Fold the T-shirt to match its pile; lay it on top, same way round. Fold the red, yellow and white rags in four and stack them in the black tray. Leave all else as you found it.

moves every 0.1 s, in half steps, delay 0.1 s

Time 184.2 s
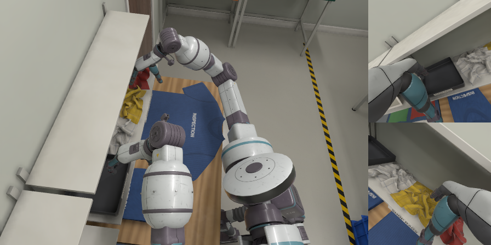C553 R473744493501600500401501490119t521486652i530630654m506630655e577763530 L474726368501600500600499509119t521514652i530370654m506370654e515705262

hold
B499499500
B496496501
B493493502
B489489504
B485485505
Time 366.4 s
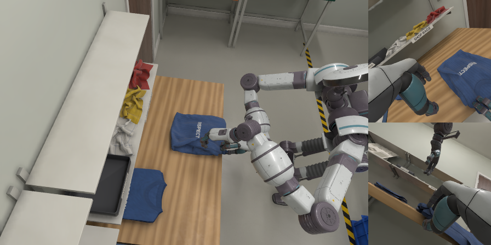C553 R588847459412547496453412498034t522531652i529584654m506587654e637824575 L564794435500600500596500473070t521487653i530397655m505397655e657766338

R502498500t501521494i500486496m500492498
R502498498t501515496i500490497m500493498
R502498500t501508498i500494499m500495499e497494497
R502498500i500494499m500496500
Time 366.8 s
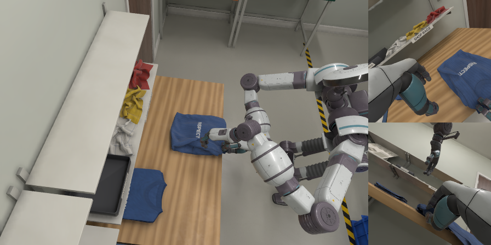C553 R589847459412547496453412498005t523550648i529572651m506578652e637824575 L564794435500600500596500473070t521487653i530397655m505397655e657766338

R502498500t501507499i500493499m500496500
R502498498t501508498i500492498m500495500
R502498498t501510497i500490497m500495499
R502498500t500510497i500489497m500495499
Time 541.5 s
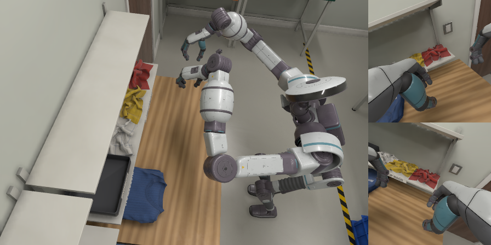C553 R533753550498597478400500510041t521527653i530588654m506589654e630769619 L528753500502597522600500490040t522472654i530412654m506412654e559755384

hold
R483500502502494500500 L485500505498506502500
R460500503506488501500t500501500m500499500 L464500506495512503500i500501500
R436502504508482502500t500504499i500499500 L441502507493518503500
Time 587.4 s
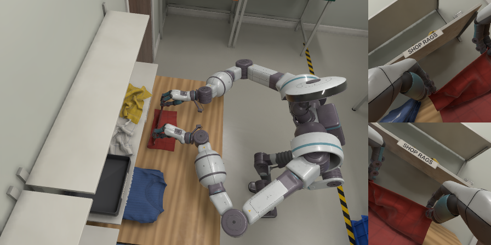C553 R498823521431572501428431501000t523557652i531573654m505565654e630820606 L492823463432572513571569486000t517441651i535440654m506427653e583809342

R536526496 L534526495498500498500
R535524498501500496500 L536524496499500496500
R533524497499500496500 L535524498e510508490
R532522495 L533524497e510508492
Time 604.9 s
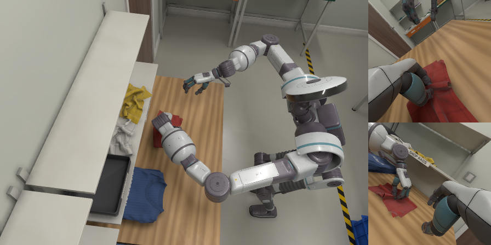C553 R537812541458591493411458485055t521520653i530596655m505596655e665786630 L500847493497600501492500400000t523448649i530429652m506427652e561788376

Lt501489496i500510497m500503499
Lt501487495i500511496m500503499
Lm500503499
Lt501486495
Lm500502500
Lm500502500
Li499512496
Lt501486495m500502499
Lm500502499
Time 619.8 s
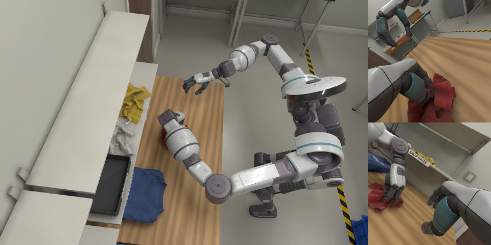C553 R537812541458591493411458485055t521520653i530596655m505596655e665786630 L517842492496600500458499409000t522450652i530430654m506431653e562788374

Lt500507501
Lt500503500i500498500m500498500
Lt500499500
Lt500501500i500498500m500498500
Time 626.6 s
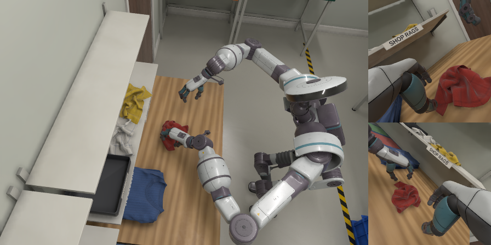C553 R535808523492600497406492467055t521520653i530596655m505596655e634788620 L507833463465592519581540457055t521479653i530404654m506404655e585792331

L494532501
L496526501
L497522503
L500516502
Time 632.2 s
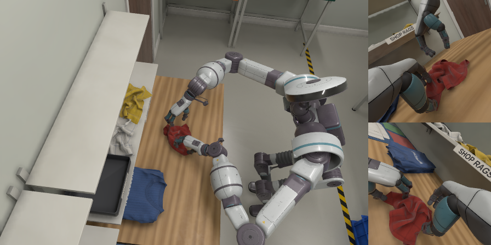C553 R516825490500600500413500451057t521519653i530596655m505597655e603798595 L527842458464592519581540458055t522479653i530404654m506404655e595797323

R487532483
R490534488
R490536490
R490536490
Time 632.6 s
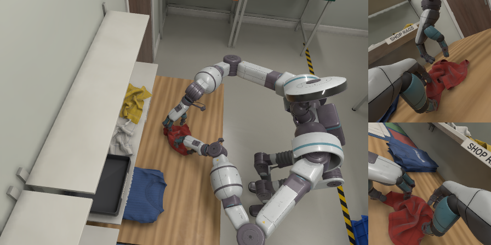C553 R514832487500600500413500451057t521519653i530596655m505597655e601802592 L527842458464592519581540458055t521479653i530404654m506404655e595797323

R492538490
R494536492e501512496
R495534497e502508498
R496530499
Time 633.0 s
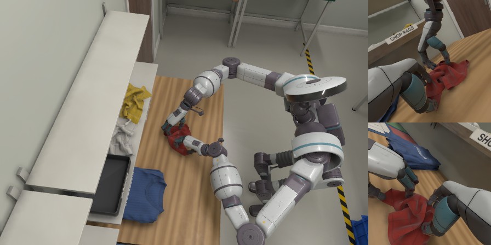C553 R513839485500600500413500451057t521519653i530596655m505597655e601805590 L527842458464592519581540458055t521480653i530404654m506404655e595797323

R498524500
R500516498
R500508500
R498504500
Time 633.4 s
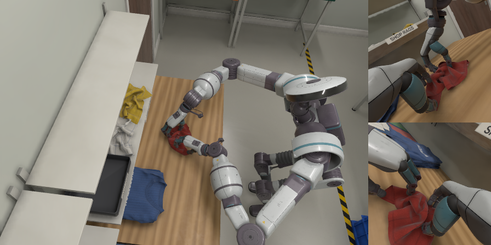C553 R513843485500600500413500451057t521519653i530596655m505597655e602807590 L527842458464592519581540458055t521479653i530404654m506404655e595797323

hold
hold
R500502500
R500504500t500502500i500498500m501498500
Rt501503500m501499500
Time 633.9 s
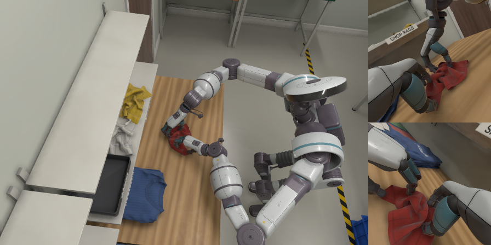C553 R513843485500600500413500451057t521519653i530596655m505597655e602807590 L527842458464592519581540458055t521479653i530404654m506404655e595797323

Rt501508499i500495499m500498499
Rt501511499i500494499m500497499
Rt501510499i500493499m500496499
Rt500511498i500492499m500495499
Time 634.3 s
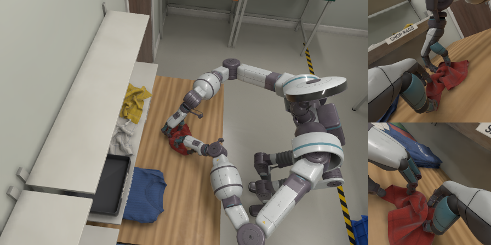C553 R513843485500600500413500451044t522528652i530591654m506594654e602807590 L527842458464592519581540458055t521479653i530404654m506404655e595797323

Rt500510498i500492499m500494499
Rm500495500
Rt500506499i500495499m500495500
Ri500497500m500496500
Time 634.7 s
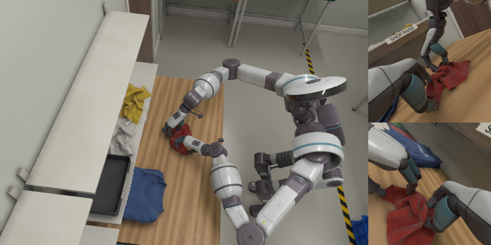C553 R513843485500600500413500451026t522539650i530582653m506588653e602807590 L527842458464592519581540458055t521479653i530404654m506404655e595797323

Rt500504500i500496500m500496500
Rt500504500i500497500m500496500
Rt500505500i500495500m500496500 Lt499508500
Rt500505499i500495499m500495499
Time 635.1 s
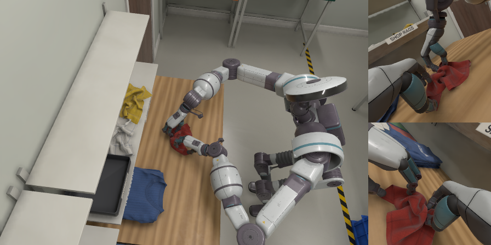C553 R513843485500600500413500451017t522544650i530578653m506583653e602807590 L527842458464592519581540458055t521479653i530404654m506404655e595797323

Rt500506499i500494499m500495500
Rm500496500
Rt500505499i500496500m500496500
Rt500506498i499496499m500496499
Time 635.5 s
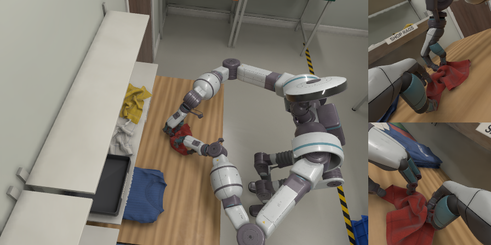C553 R513843485500600500413500451004t523550649i530571652m506577653e602807590 L527842458464592519581540458055t521479653i530404654m506404655e595797323

Rt501507498i499495499m500496499
Rt501508497i500494498m500496499
Rt501509497i500493498m500496499
Rt501511496i500491497m500495499
Rt501512496
Ri500490497m500496499
Rt501513496m500496499
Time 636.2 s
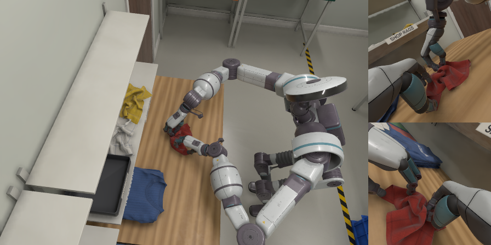C553 R513843485500600500413500451000t523551650i530571653m506572652e602807590 L527842458464592519581540458055t521479653i530404654m506404655e595797323

Ri500489496
Rt501514495i499488496m501495499 Lt499507500
Rt501514495
Rt501515494m501495498
Ri500487495m500495498
hold
Rm500495498
Lt499507501
hold
hold
hold
hold
R498502500
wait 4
R498498500
R498492500
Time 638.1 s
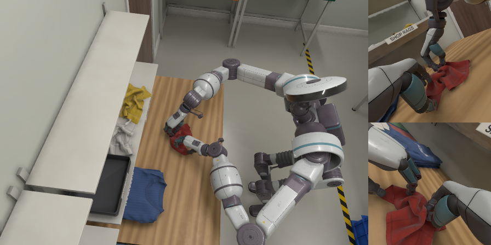C553 R512843485500600500413500451000t522551651i530571653m506570653e602807590 L527842458464592519581540458055t521479653i530404654m506404655e595797323

R498486502
R498482502t502516494
R496478501
R494474501
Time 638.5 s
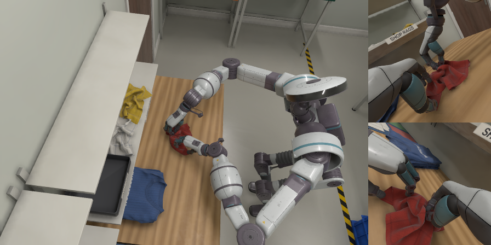C553 R512840485500600500413500451000t523551651i530571653m506570653e601805590 L527842458464592519581540458055t521479653i530404654m506404655e595797323

R492474500i499486495
R492476500
R490476500
R488476499m500495499
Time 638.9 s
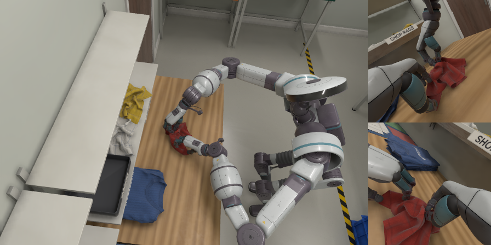C553 R511835485500600500413500451000t522551651i530570654m506570653e600803590 L527842458464592519581540458055t521479653i530404654m506404655e595797323

R488478499 Lt500507500
R486480499t502517494
R484480498i500486495m500495498
R482478498t502518493i500485495e488482491
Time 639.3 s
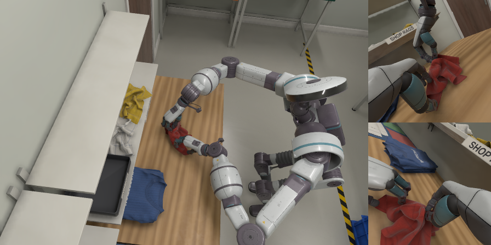C553 R508829485500600500413500451000t522551651i530571654m506569653e597801588 L527842458464592519581540458055t521479653i530404654m506404655e595797323

R480480498e486480491
R479482495i499484494m501495498
R480486496t502519493
R480484496 Lt499506501
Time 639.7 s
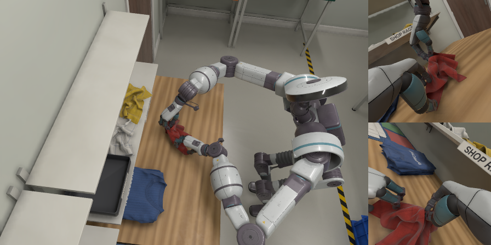C553 R504825484500600500413500451000t523551651i531570654m506568653e595797585 L527842457464592519581540458055t522479653i530404654m506404655e595797323

R486490497m500494498
R490494498
R494498501m500494497
Rt502520492i498484494
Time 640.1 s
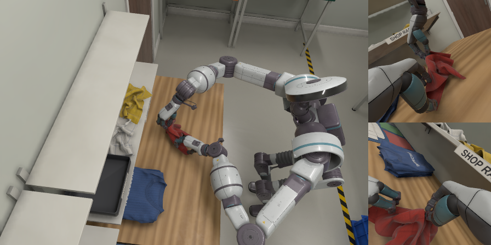C553 R501823484500600500413500451000t523551652i531570654m506568654e593797584 L527842458464592519581540458054t521479653i530404654m506404655e595797323

R498500500
hold
Rt502520492
Ri500483494
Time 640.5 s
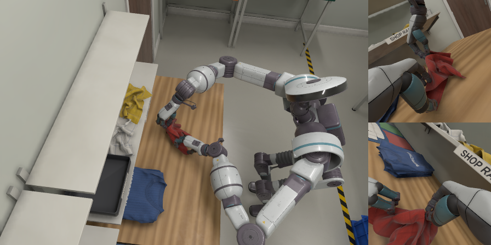C553 R501823484500600500413500451000t522551652i529570655m506567653e593796584 L527842458465592519581540458054t521479653i530404654m506404655e595797323

hold
Ri500483493m500494498
Lt500507500
hold
Rm501494497
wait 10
Lt499506501
hold
hold
hold
hold
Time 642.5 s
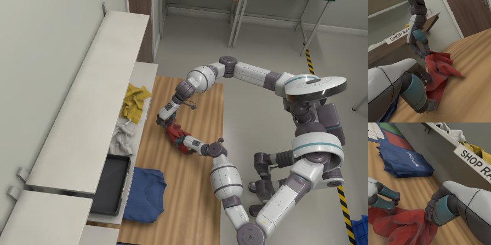C553 R501823484500600500413500451000t522551652i530569655m506567653e593796584 L527842458464592519581540458055t521479653i530404654m506404655e595797323

hold
hold
hold
hold
Lt499507500
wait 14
Lt500507500
Lt500505500m500501500
R500502500500498498500 L500504500t500503500i500501500
R500502500500496500500 L500500500500502500500t500501500
R498500500500494500500 L502494498500502498500t500496500i500503500m500502499
R500500500500492500500 L507484497498504498500t500491499i500505499m500503499
R500498500500488500500 L509478498497506495500t501487499i500508499m500504499e497472495
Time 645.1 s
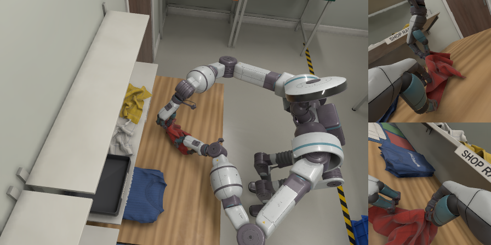C553 R501823484500600500414500449000t522551652i530569655m506567653e593797584 L528842457465592519581539457053t521479653i530405654m506405655e595797323

R500500500500486500500 L508476500495508493500m500504500e495466495
R500500500500486500500 L508478500495510493500t500505501i500497501m500499501e497468495
R500502502500484500500 L510480500495512493500t499508501i500496501m500499501
R500500500500484500500 L515480505494516492500t499508501i500496501m500498500
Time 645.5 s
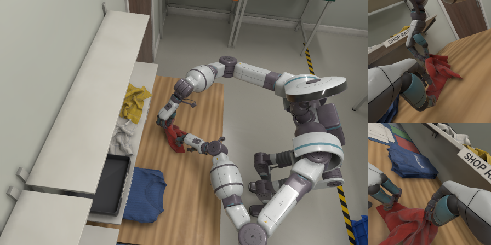C553 R501823484500600500419500441000t522551652i530569655m506567653e593797584 L530837457470594518580535451038t522469652i530412654m506409654e594791322

R500500500500484500500 L518478512494520490500t500503500m500501500
R500500500500484500500 L518480518492524490500m501500500
R500500500500482498500 L518482522490526488500i500501500m500501500
R500500500500482498500 L518484529490528488500
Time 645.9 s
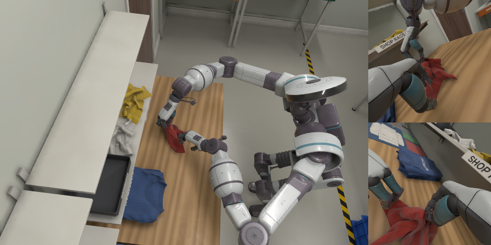C553 R501823484499600500427500431000t522551652i530569655m506567653e593797584 L534833459478596517574527439048t521476653i530408655m506408654e593784322

R500500500498484500500 L516486530490530490500e475462521
R500502500500488500500 L513488532492530492500t500499500e474464525
R500502500500490500500 L509490531492530492500e473470527
R500500500500490500500 L505496532492530492500e470474534
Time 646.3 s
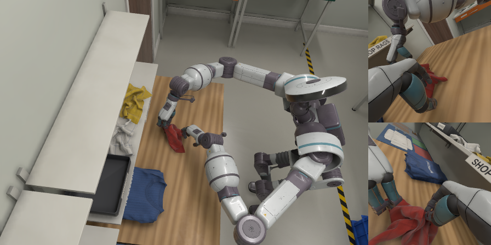C553 R501823484500600500436500423000t522551652i530569655m506567653e593797583 L538830466489598513560518422047t522476653i530409655m506409654e587777326

R500500500500492500500 L500502535491530494500i500501500
R500500502500494500500 L495504542491532494500
R500502502500494498500 L492506545489534495500
R500500500500494500500 L489508547489534495500
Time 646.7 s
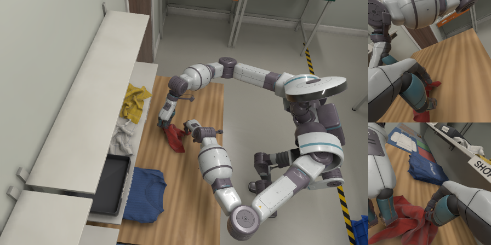C553 R501823484500600500441500419000t522551652i530569655m506567653e592797583 L538830473496600508541509409046t522475653i530409655m506409654e580772335

R500500500500496500500 L488510542489532495500
R500500500500498500500 L490512535493524496500t500499500i500501500
R500498500500498500500 L492512527494518499500t500495500i500504500m500502500
R500498500500498500500 L492516517496510499500t500499500i499500500m500501500e486502526
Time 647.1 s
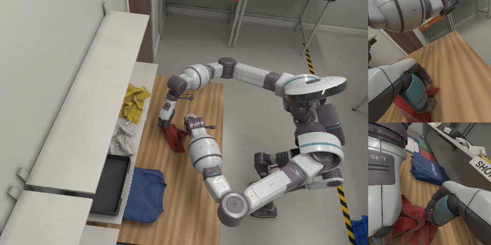C553 R501823484500600500444500417000t522551652i530569655m506567653e592797582 L536833483500600501518501402045t522475653i530410655m506409654e571773349

L494518509i500499500e493502513
L496524501e500512500
L496532499e500516500
L496534501e500514502
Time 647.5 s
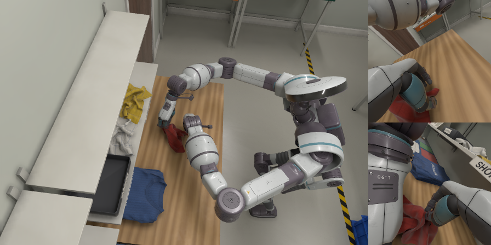C553 R501823484500600500444500417000t522551652i530569655m506567653e592797582 L535837485500600500515499401044t522474653i530410655m506410654e570775351

L498534502e500516502
R500500500 L500528502e500512502
L500522500
L500510500
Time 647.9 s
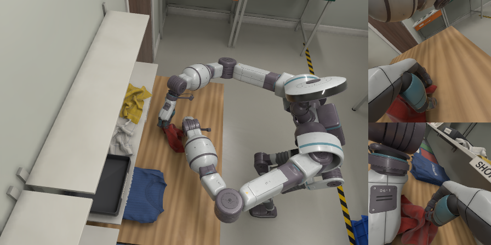C553 R501823484500600500444500417000t522551652i530569655m506567653e592797582 L534844485500600500515499401044t522474653i530410655m506410654e569777352

hold
hold
hold
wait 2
L500506500
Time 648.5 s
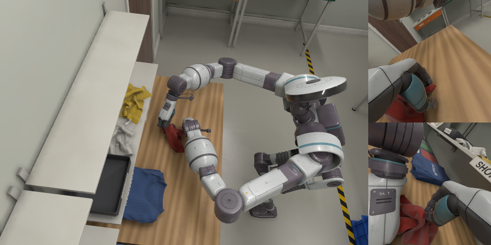C553 R501823484500600500444500417000t522551652i530569655m506567653e592797582 L534845485500600500515500401044t522474653i530410655m506410654e569778352

L500512500
L500510500
hold
hold
L500504500500502500500
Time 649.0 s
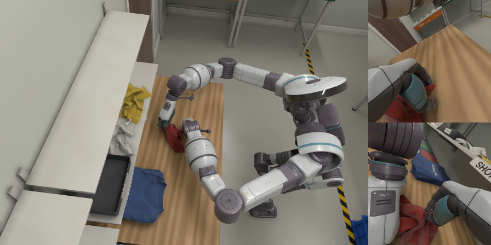C553 R501823484500600500444500417000t522551652i530569655m506567653e592797582 L534846485500600500515500401044t522474653i530410655m506410654e570778352

hold
Li500499500
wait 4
Li500498500
hold
hold
L498502502
L495502503t500499500i500500501m500502500
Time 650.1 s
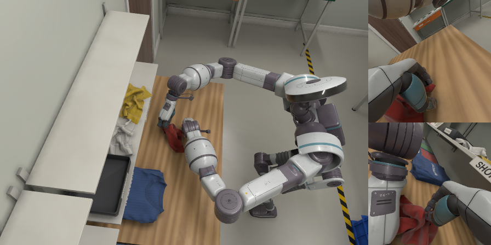C553 R501823484500600500444500417000t522551652i530569655m506567653e592797582 L534846485500600500514500401044t522474653i530410654m506410654e569779352

L495502503t500498500i500501500m500501500
L495500503t501490499i500506499m500503499
L493500503t501480496i499512497m500506498
L493500503t502477494i499515497m500508498
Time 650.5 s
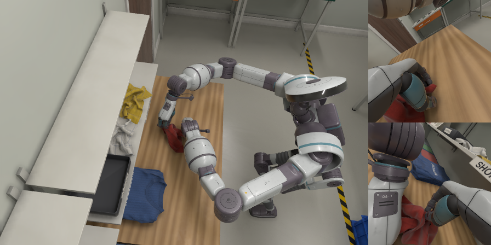C553 R501823484500600500444500417000t522551652i530569655m506567653e592797582 L533846486500600500514500401030t522465652i530416653m506413653e569779353

Lt501483496m500508499
L498498502t500495500i500504500
Lt499507503i501497502m500501501
L500500500t498513504i501494502
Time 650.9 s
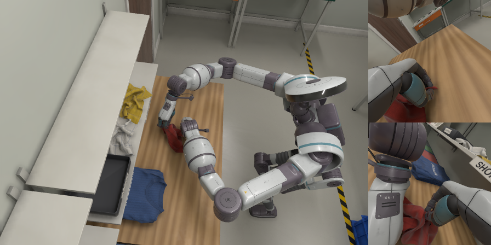C553 R501823484500600500444500417000t522551652i530569655m506567653e592797582 L532846486500600500514500401009t523452649i529425652m506421653e569779353

Li500495502m500500501
Lt499507502i500497501m500500501
Li500498501
Lm500499501
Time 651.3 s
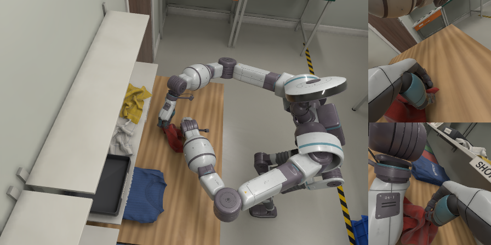C553 R501823484500600500444500417000t522551652i530569655m506567653e592797582 L532846486500600500514500401023t521463653i530419654m506420654e569779353

Lt501495500i500502500m500501500
Lt500500501i500501500m500501500
Lt500499500i500504500m500503500
Lt500496499i500504499m500502499
Lt501489497i500507498m500504499
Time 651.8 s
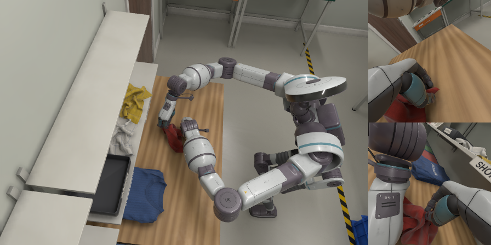C553 R501823484500600500444500417000t522551652i530569655m506567653e592797582 L532846486500600500514500401019t521461653i530422654m506422654e569779353

Lt501487497i500507498m500504499
Lt501488497i500507498m500504499
Lt501487496i500508498m500505499
Lt501489496i500508498m500505499
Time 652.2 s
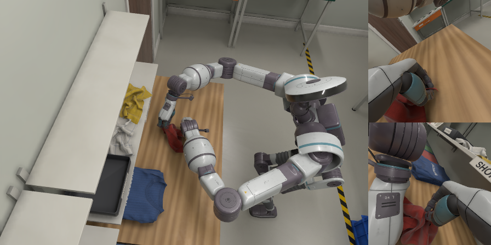C553 R501823484500600500444500417000t522551652i530569655m506567653e592797582 L532846486500600500514500401001t522449650i530429652m506426653e569779353

Lt501488495i499509497m500505498
Lt501487495i499510497m500505499
Lt501486495i499511497
Li500512496
Lt502484494i500513495m501504498
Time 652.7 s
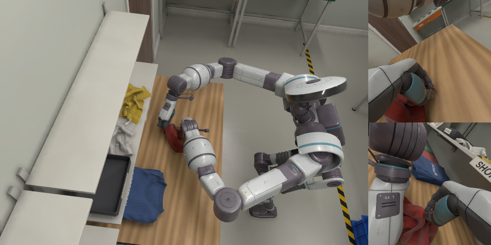C553 R501823484500600500444500417000t522551652i530569655m506567653e592797582 L532846486500600500514500401000t522448651i530429653m506431652e569779353

Lm501505498
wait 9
Rt502519493i499485494m500495498
Rt501509497i500491497m500499499
Rt500497500i500500499m500504500
Rt499492501i500503500m500506501 L500498500
Rt499492501i500504500m500506501
Rm500503501
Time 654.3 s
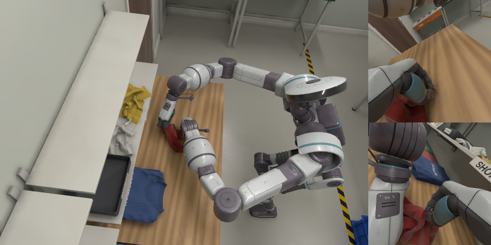C553 R501823484500600500444500417005t521546653i530571654m506571654e592797582 L532846486500600500514500401000t522448651i530429653m506432652e569779353

Rt500496500i500503500m500503500
Ri500502500m500502500 L500498500
R500500502t500497500i500503500m500503500
Ri500503500m500503500 L500498500
